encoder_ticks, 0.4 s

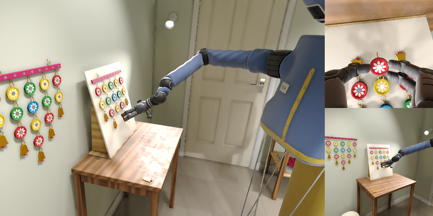R joints 85 65 -107 111 -26 -50 47, 882 -454 180, 79 -17 -58, 35 92 20, 39, tips 0 -31 159, 15 30 160, -15 30 160. Torso joints 763. Base. Camera 771 805 720, -9 -93 -35, -100 7 6
3015,2790,828,3312,1752,1474,2578,39,0,-31,159,15,30,160,-15,30,160,763,0,0,2048

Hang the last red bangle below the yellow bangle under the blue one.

3007,2766,833,3293,1731,1434,2600,24,0,-22,155,15,24,157,-15,24,157,763,0,0,2048
